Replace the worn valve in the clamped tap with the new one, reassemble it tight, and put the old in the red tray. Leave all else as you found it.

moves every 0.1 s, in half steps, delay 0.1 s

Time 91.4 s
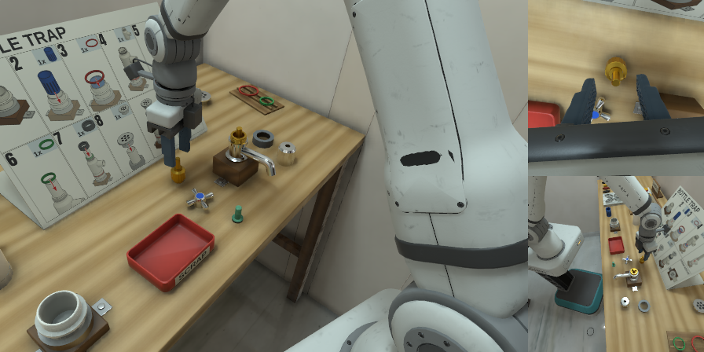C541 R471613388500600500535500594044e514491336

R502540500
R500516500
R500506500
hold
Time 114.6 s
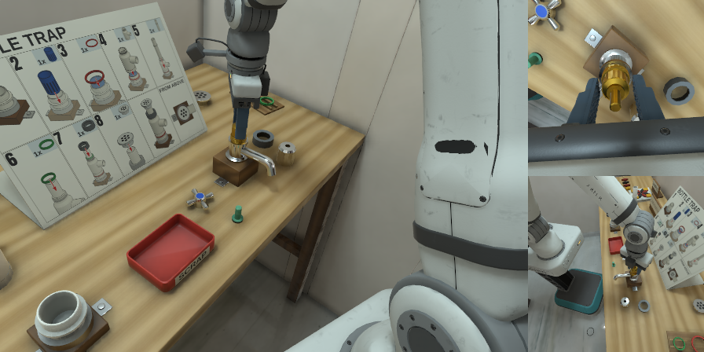C541 R500600399500600500476500597036e531483334

R502500500500422498500
R502500500500464500500
hold
hold
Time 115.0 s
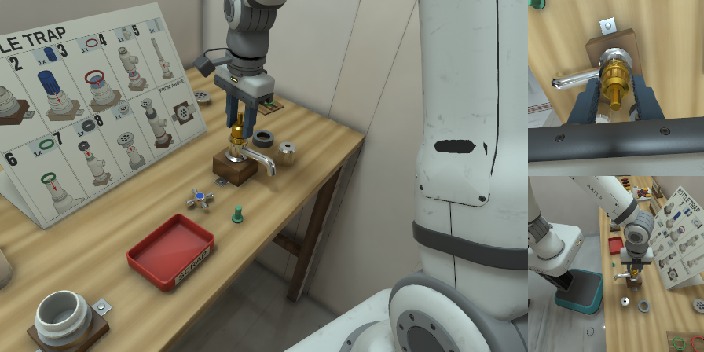C541 R500600399500600500429500570036e531483334

R500498500500500500464
hold
hold
hold
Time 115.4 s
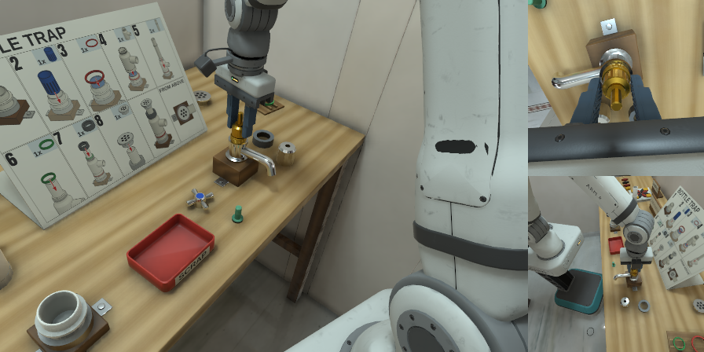C541 R500600399500600500428500569028e531483334

R500500500
hold
R500500500500504500500
R500502500500538500500
R500502500500580500500
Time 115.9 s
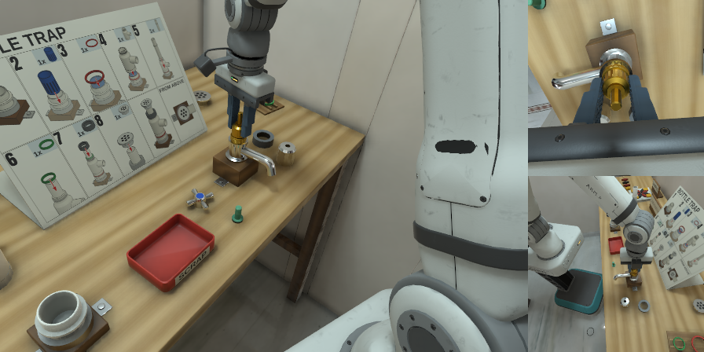C541 R500600399500600500430500572028e531483334

R500502500500606500500
R500502500500614500500
R500502500500614500500
R500502500500614500500
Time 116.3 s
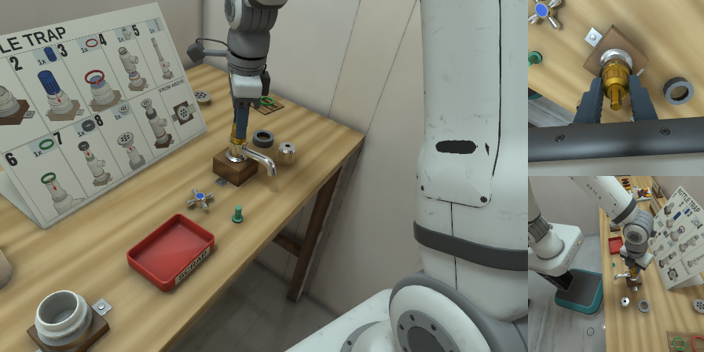C541 R500600399500600500495500600028e531483334

R500502500498616500500
R500502500498616500500
R500502502498616500500
R500502502500614500500
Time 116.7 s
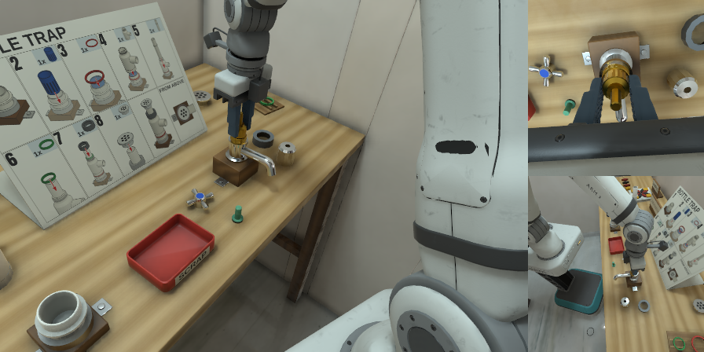C541 R500600399500600500568500573028e531483334

R500502502500614500500
R500502502500614500500
R500502502500616500500
R500502502500616502500
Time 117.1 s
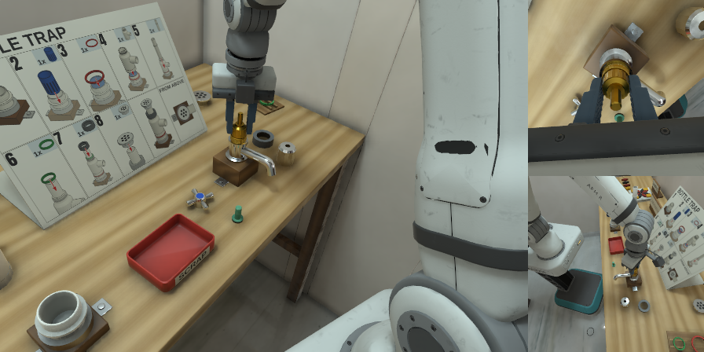C541 R500600399500600500600500502028e531483334

R500502502500614502500
R500502502500614500500
R500502502500614500500
R502502502500614500500
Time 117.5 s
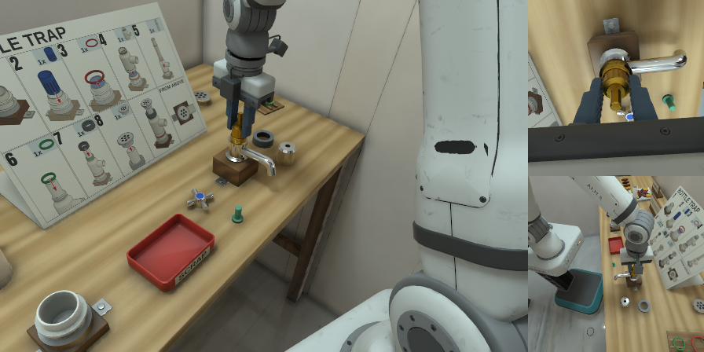C541 R500600399500600500571500429028e531483334

R502502502500604500500
R502502502500590500500
R500502500500574500500
R500502500500562500500
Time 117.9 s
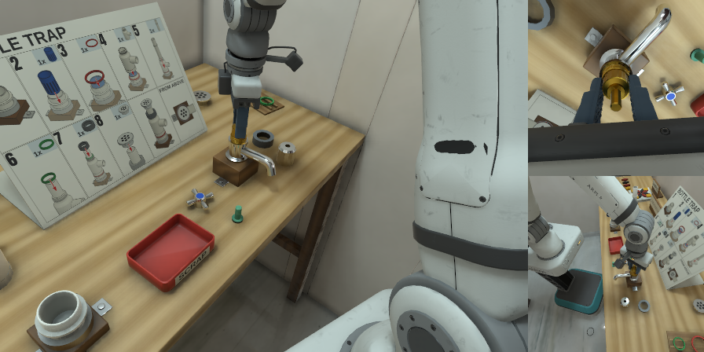C541 R500600399500600500510500400027e531483334

R500502500500552500500
R500502500500542500500
R500502500500532500500
R500502500500526500500
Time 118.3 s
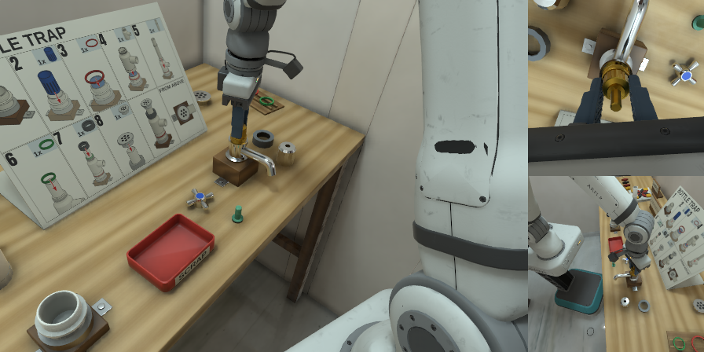C541 R500600399500600500476500403027e531483334

R500502500500516500500
hold
hold
R500502500500502500529
hold
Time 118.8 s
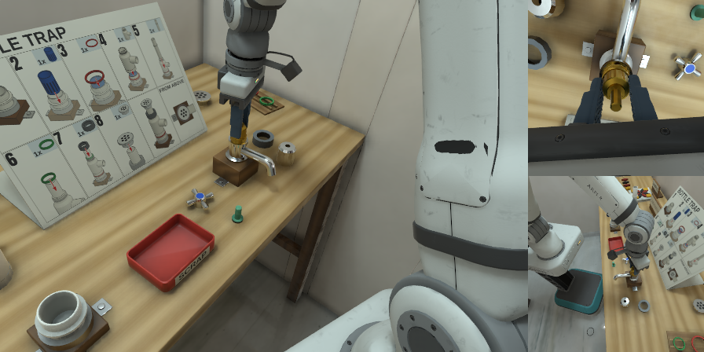C541 R500600399500600500468500405027e531483334

hold
hold
hold
hold
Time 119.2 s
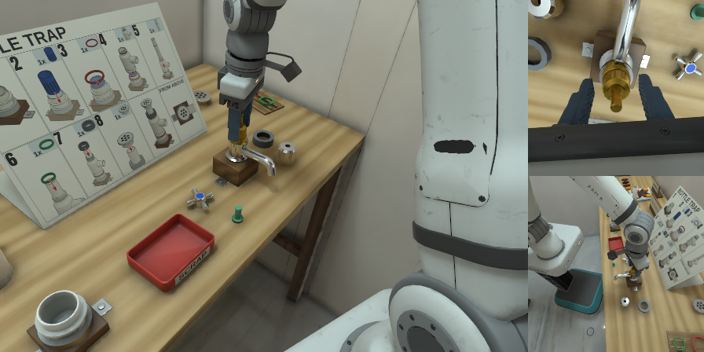C541 R500600399500600500468500405053e531483334

R500494500
R500478500
R500456500500494500500
R502430500500476500500
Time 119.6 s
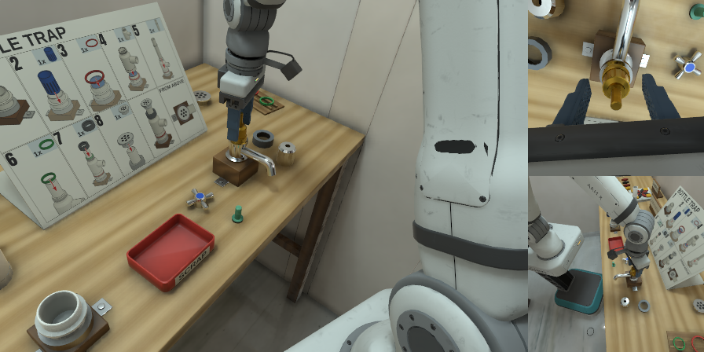C541 R500599399500600500467500405056e531483333

R513424507500450500500
R540440521500418500500
R571474534500396500500
R594504546500386500500
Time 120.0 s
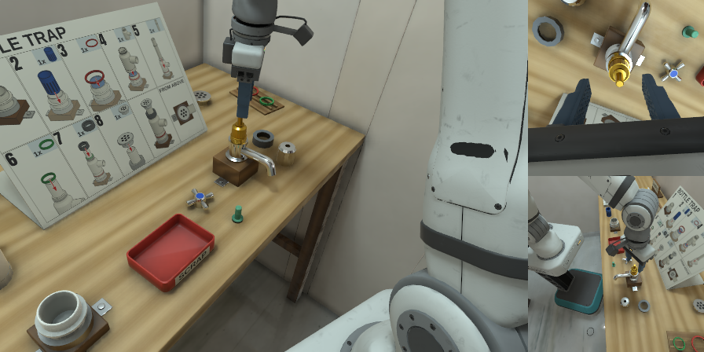C541 R503586400500600500500500400056e535479328

R600534548500386500500
R590566543500386500500
R569590532502386500500
R544600520502392498500
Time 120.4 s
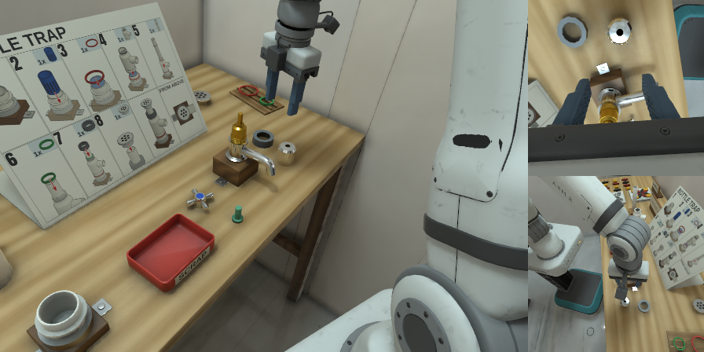C541 R522591409499600500571500429056e542481335

R523590510502412498500
R508564503500446498500
R502536500500476500500
R500512500502492500500
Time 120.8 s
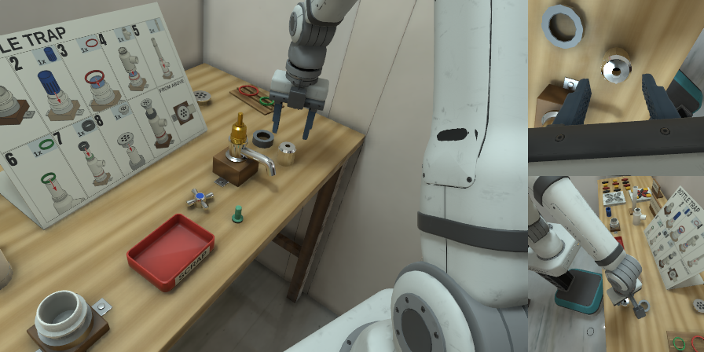C541 R528609412500600500598500482056e542488345

hold
hold
hold
R498512500
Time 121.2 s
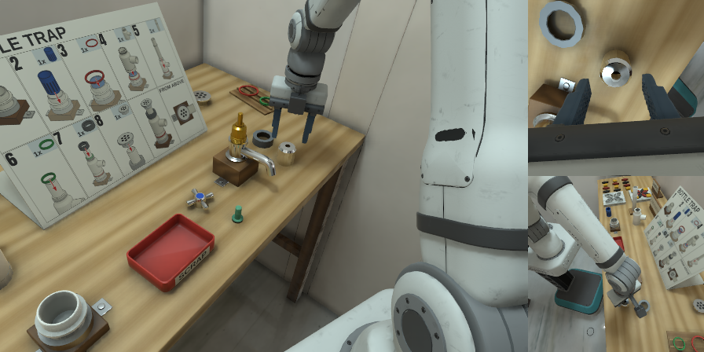C541 R528610412500600500599500486056e542488346

R498526500
R500544502
R500552502
R500546500
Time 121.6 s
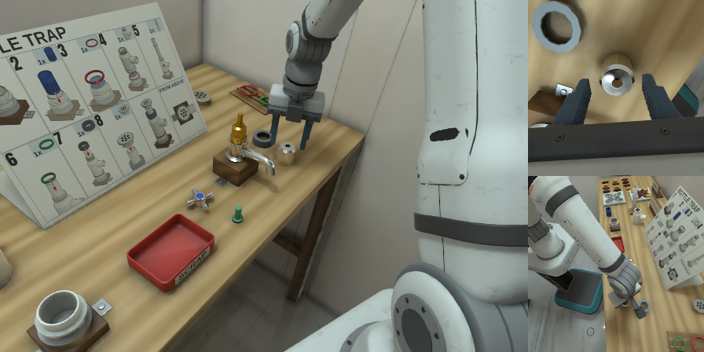C541 R528617413500600500599500486056e541491348

R500530500
R500514500
hold
hold
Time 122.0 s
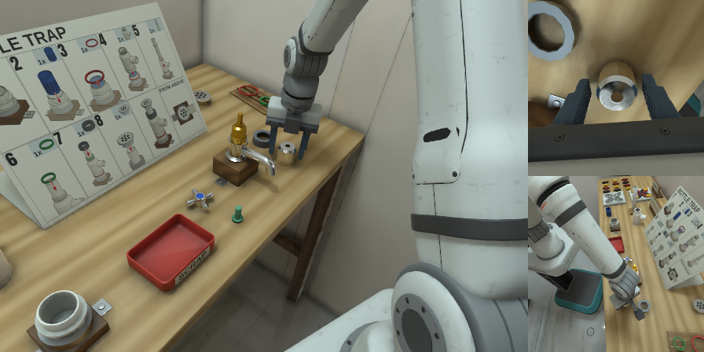C541 R528622413500600500599500486056e540494352

hold
R502498498500500500460
R502500498500500500460
R500500500500500500460
R500500500500500500460
R500498500500500500460
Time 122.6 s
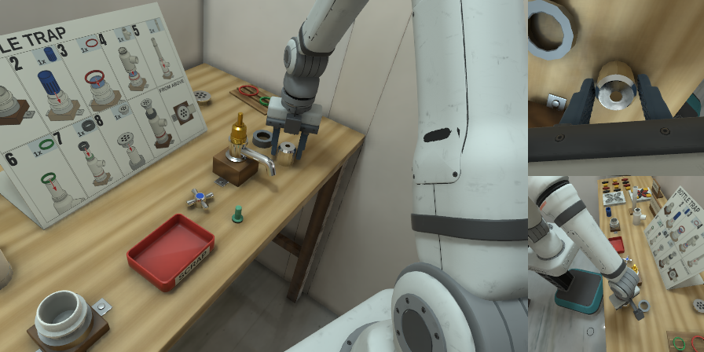C541 R528622413500600500599500486042e540494352

R500498500500500500490
R500490500500500500490
R500476500500498500490
R500458500500484500500
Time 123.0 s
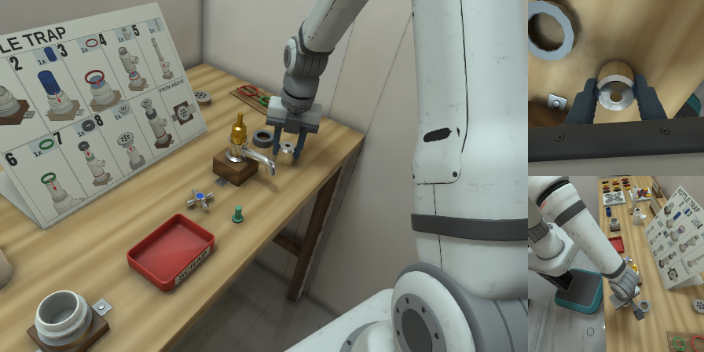C541 R528622413500600500599500486040e540494352

R500444500500460500500
R498438498500430500500
R496436498500404500500
R494436499500388500500
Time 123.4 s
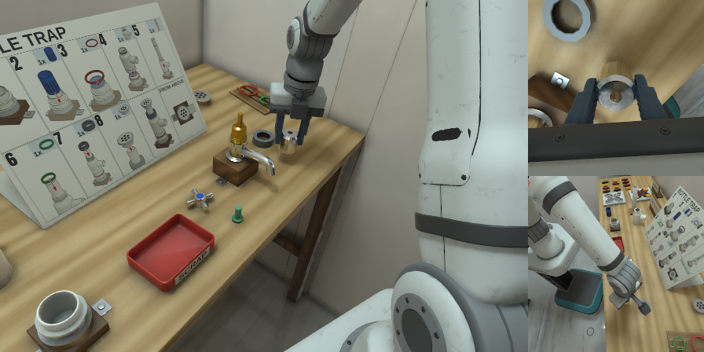C541 R528612413500600500599500512040e541489346

R492436497500384500500
R489438493500382498500
R485438491500382498500
R481442492500382500500
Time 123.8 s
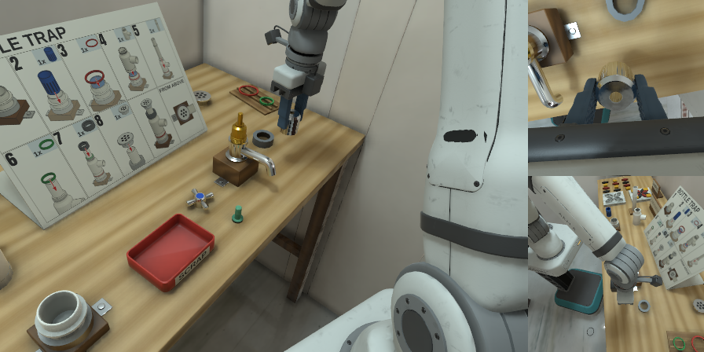C541 R526599412500600500561500580040e542484339

R477444490500382500500
R471448484500382500500
R462452481500382500500
R458458479500382500500
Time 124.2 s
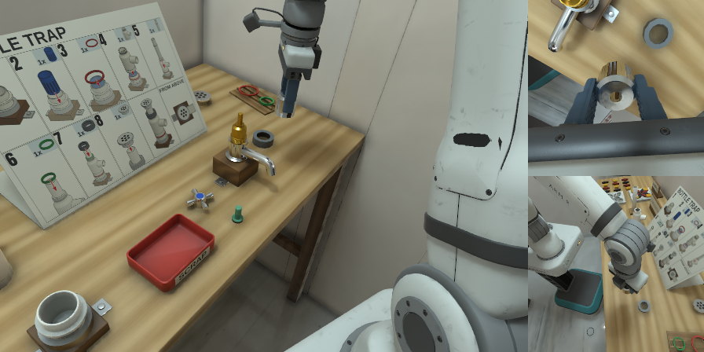C541 R522589410500600500493500600040e542480333

R452468476500382500500
R448476474500382500500
R445486473500382500500
R446494475500388500500
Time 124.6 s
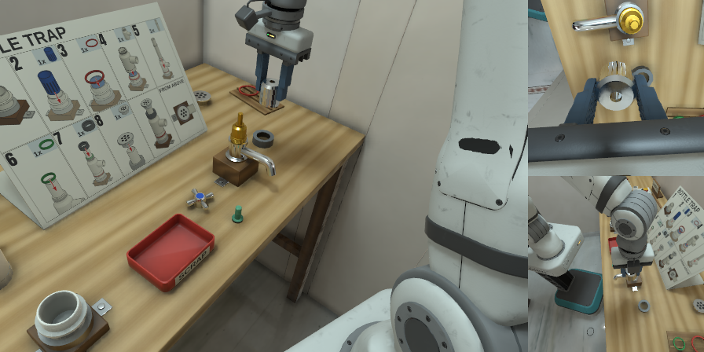C541 R512581405500600500416500554040e539478328

R445504473500398500500
R456512478500422502500
R473518486500454502500
R487516493500482500500
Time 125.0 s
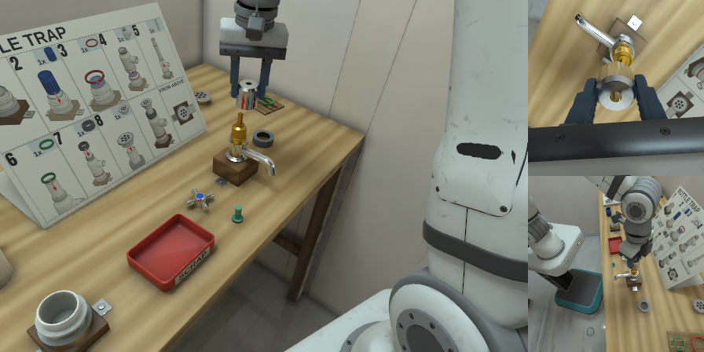C541 R501581400501600500401501486040e536478326

R496508498500494500500
hold
R502500500
hold
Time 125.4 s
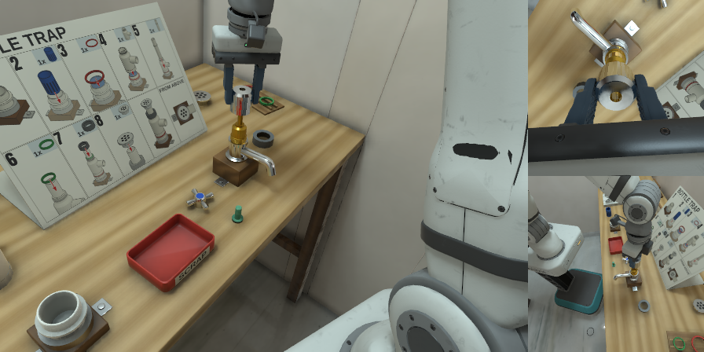C541 R500583399500600500403500477040e535479326

R500508500
R500520500
R502536500
R500546500
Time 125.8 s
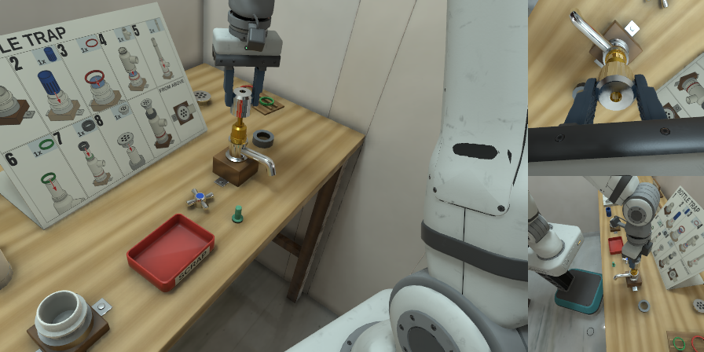C541 R500585399500600500403500477040e535479327

R500550500
R500548498
R500538498
R500526500
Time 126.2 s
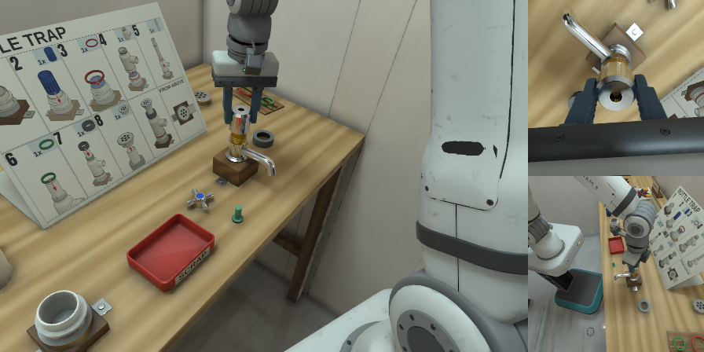C541 R500595399500600500403500477040e532481331

R500516500
hold
hold
R502502500500546500500
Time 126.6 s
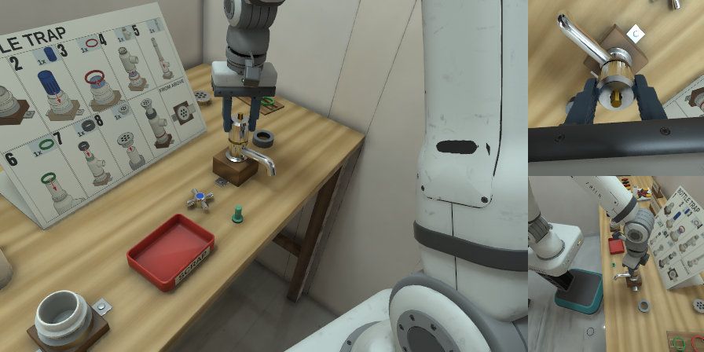C541 R500599399500600500403500478040e532483333

R502502500500594500500
R500502500500618500500
R500502500500620500500
R500502500500620500500
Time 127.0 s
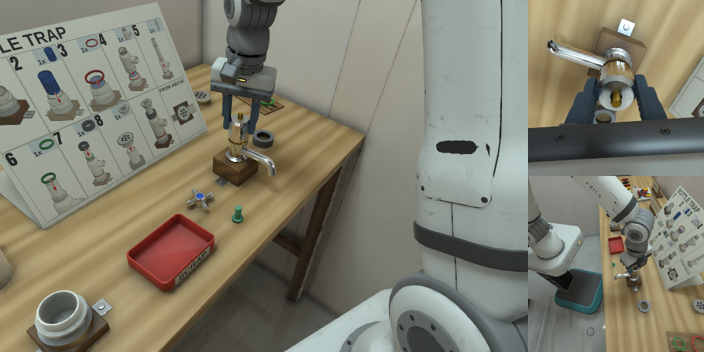C541 R500599399500600500404500528040e532483333

R500502500500620500500
R500502500500620500500
R500502500500620502500
R500502500500620502500
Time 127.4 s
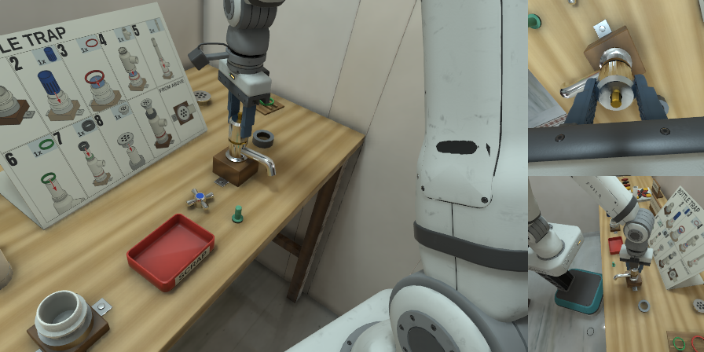C541 R500599399500600500455500590040e531483333

R500502500500620500500
R500502500500622500500
R500502500500622502500
R500502500500620502500
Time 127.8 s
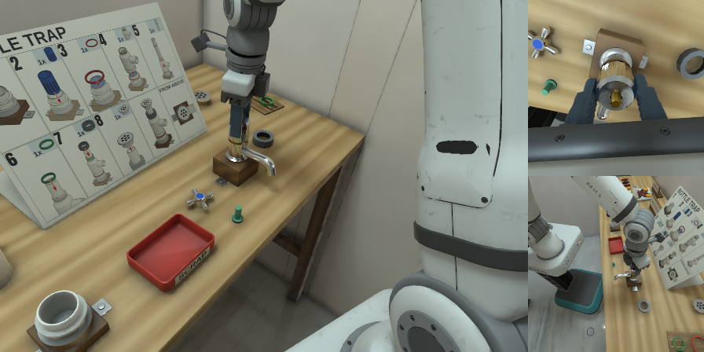C541 R500599399500600500536500593040e531483333

R500502500500620500500
R500502500500620500500
R500502500500620502500
R500502500500620502500
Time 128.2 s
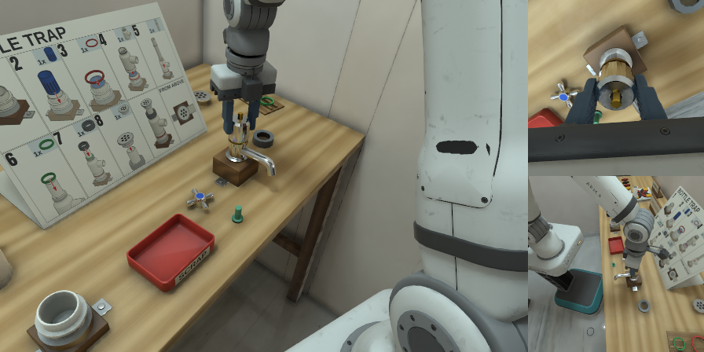C541 R500599399500600500593500536040e531483333

R500502500500620502500
R500502500500620502500
R500502500500622502500
R500502500500622502500
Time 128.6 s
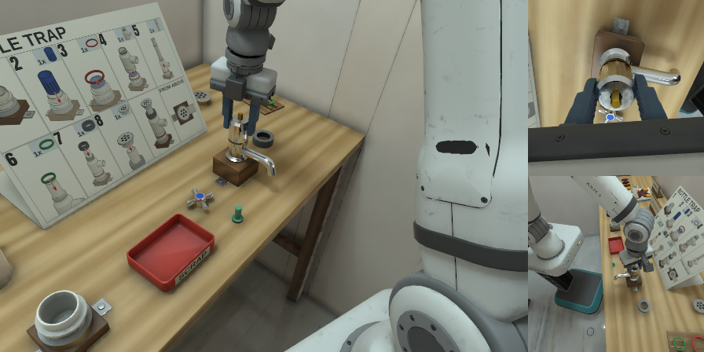C541 R500599399501600500589500455040e531483333

R500502500500620502500
R500502500500620502500
R500502500500620502500
R500502500500620502500
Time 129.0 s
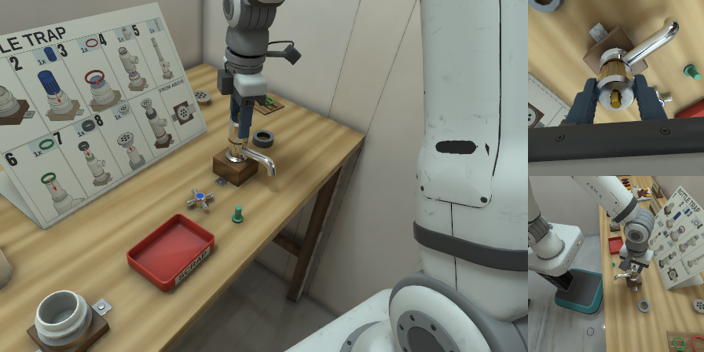C541 R500599399501600500527500404040e531483333

R502502500500620502500
R502502500500622502500
R502502500500614500500
R502502500500574500500
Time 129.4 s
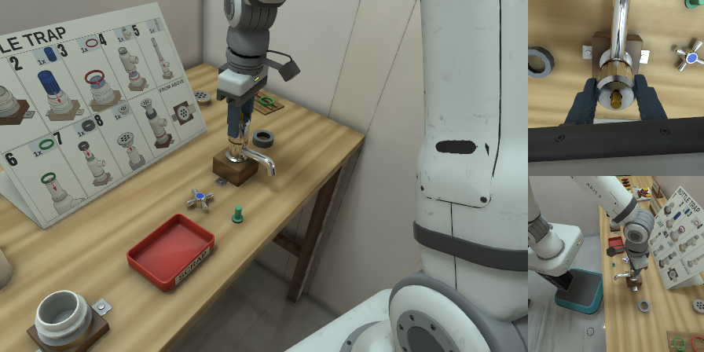C541 R500599399500600500447500415040e532483333

R502502500500532500500
hold
hold
R500500500
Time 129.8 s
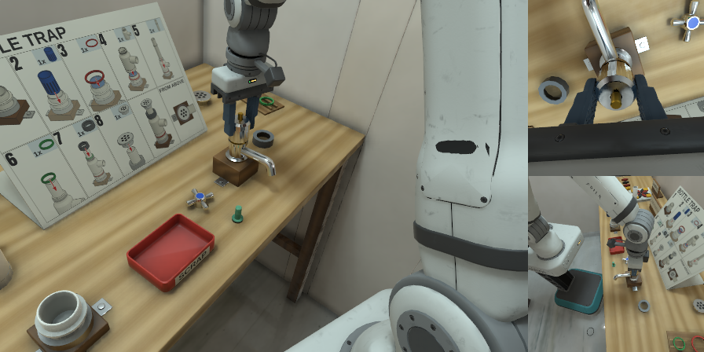C541 R500599399500600500422500437040e531483333

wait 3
R500500500500500500510
R500500500500500500508
hold
hold
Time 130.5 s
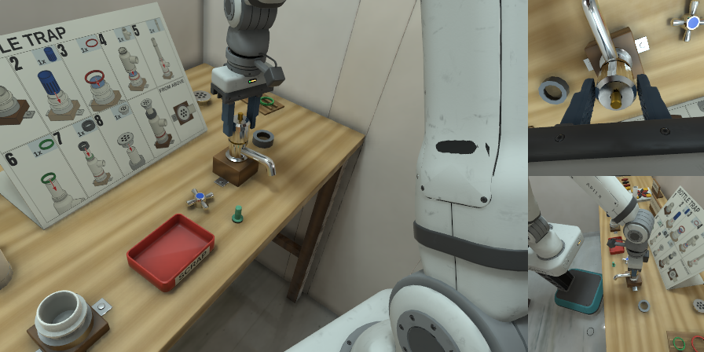C541 R500599399500600500422500437048e531483333

R500500500500496500500
R500500500500464500500
R502502500500422500500
R502502500500394500500
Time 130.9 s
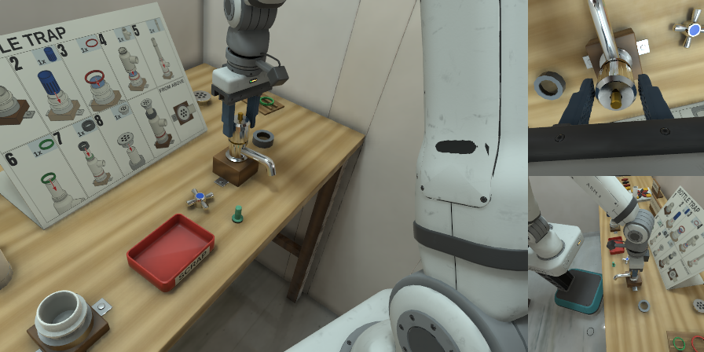C541 R500599399500600500433500426048e531483333

R500500500500386500500
R500498500500386500500
R500498500500386500500
R500500500500386500500
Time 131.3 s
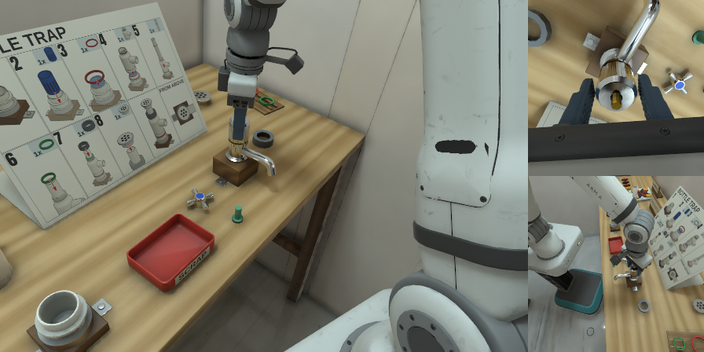C541 R500599399500600500506500400048e531483334

R500500500500386500500
R500500498500386500500
R500498498500386500500
R500498500500386500500
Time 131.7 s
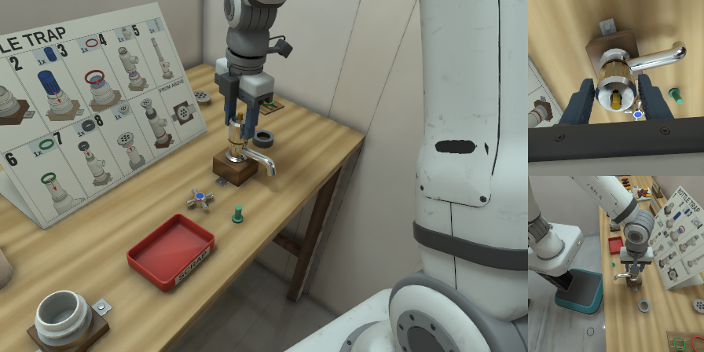C541 R500599399500600500575500434048e531483334

R500500500500386500500
R500500500500386500500
R500500500500386500500
R500498500500386500500
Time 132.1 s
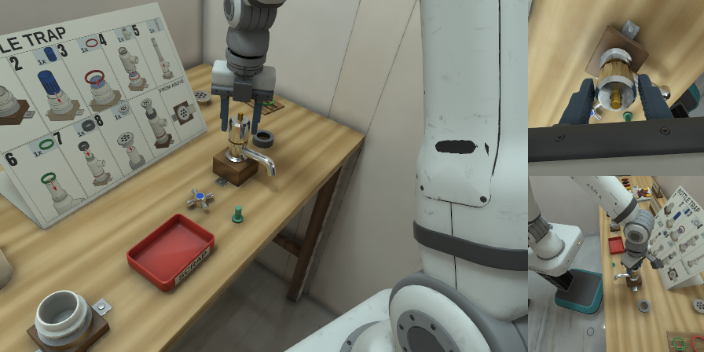C541 R500599399500600500600500498048e531483333

R502500500500386500500
R502500500500386500500
R500500500500386500500
R500498500502386500500
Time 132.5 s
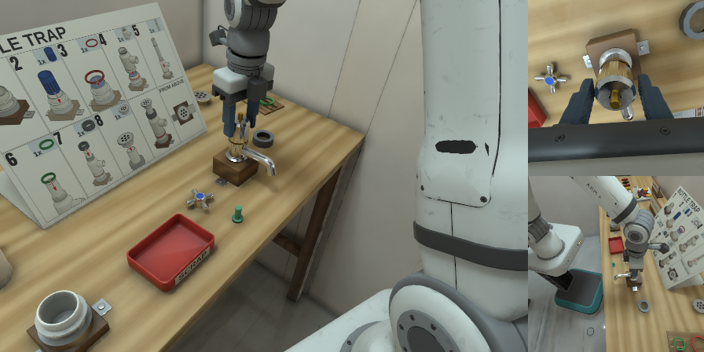C541 R500599399500600500563500577048e531483333

R500498500502386500500
R500498498500386500500
R500500500500388500500
R500500500500422500500
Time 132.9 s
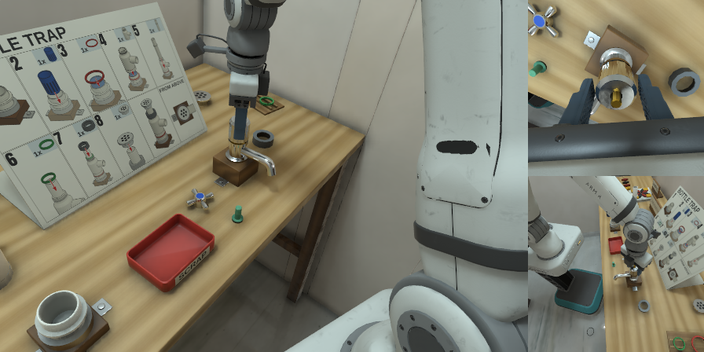C541 R500599399500600500489500599048e531483333

R500500500500464500500
hold
R500500500
R500500500500502500460
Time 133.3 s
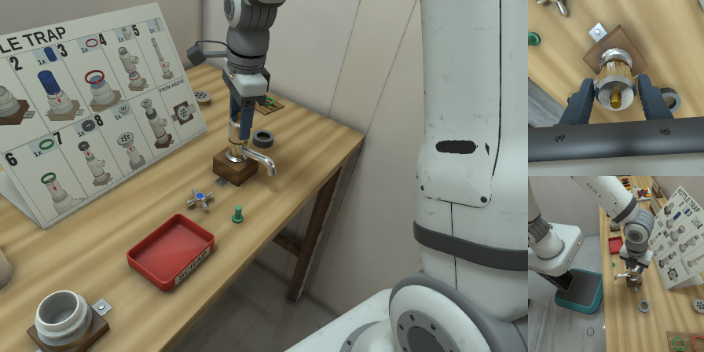C541 R500599399500600500464500593048e531483333

R500498500500502500460
R500498500500500500460
R500500500500500500460
R500500500500500500490
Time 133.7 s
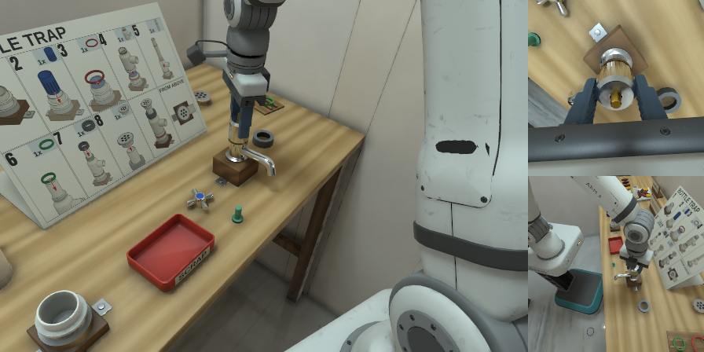C541 R500599399500600500464500593040e531483333

R500500500500500500490
R500500500500502500490
R500500500500536500500
R500502500500578500500
R500502500500606500500
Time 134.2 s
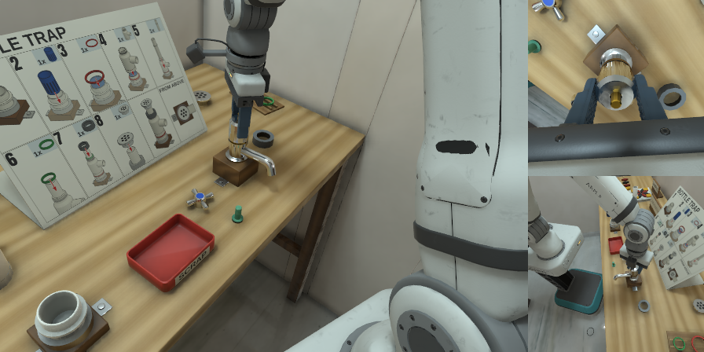C541 R500599399500600500472500596040e531483333

R500504500500614500500
R500504500500614500500
R500504500500614500500
R500504500500614500500
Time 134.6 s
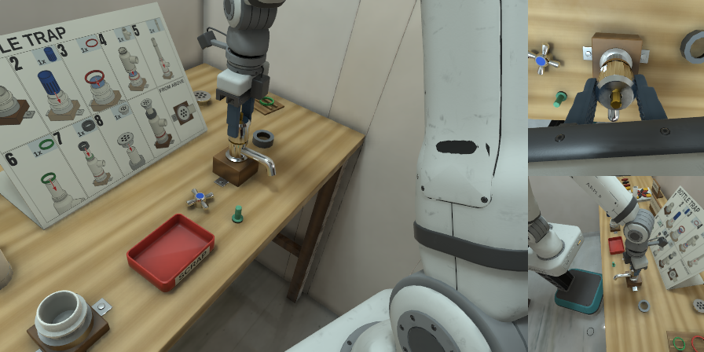C541 R500599399500600500555500583040e531483333

R500504500500614500500
R500504500500614500500
R500504500500614500500
R500504500500614500500
